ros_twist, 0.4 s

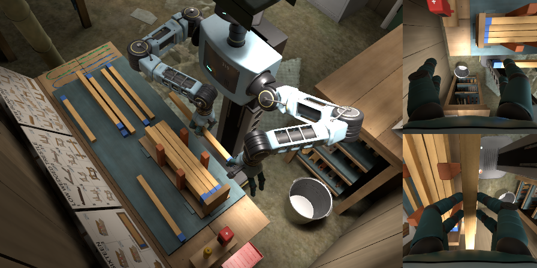R 273 97 247, 0 0 -100, -100 2 0, 19, tips 19 -17 130, 19 18 131, -19 17 131, -19 -18 131. L 332 381 372, 0 0 -100, -5 -100 0, 112, tips 19 66 131, 19 -66 131, -19 -66 131, -19 66 131. Base. Camera 764 591 1414, -35 -35 -87, -77 64 5

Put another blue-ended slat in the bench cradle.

right_twist: {linear: {x: 0.165, y: 0.045, z: 0.000}, angular: {x: 0.00, y: 0.00, z: 0.00}}
right_gripper: {position: 0.004}
right_thumb: {thumb_x: 0.000, thumb_y: 0.000, thumb_z: 0.000}
right_index: {index_x: 0.000, index_y: 0.000, index_z: 0.000}
right_middle: {middle_x: 0.000, middle_y: 0.000, middle_z: 0.000}
right_ring: {ring_x: 0.000, ring_y: 0.000, ring_z: 0.000}
left_twist: {linear: {x: 0.000, y: 0.000, z: 0.000}, angular: {x: 0.00, y: 0.00, z: 0.00}}
left_gripper: {position: 0.112}
left_thumb: {thumb_x: 0.000, thumb_y: 0.000, thumb_z: 0.000}
left_index: {index_x: 0.000, index_y: 0.000, index_z: 0.000}
left_middle: {middle_x: 0.000, middle_y: 0.000, middle_z: 0.000}
left_ring: {ring_x: 0.000, ring_y: 0.000, ring_z: 0.000}
cmd_vel: {linear: {x: 0.000, y: 0.000}, angular: {z: 0.000}}
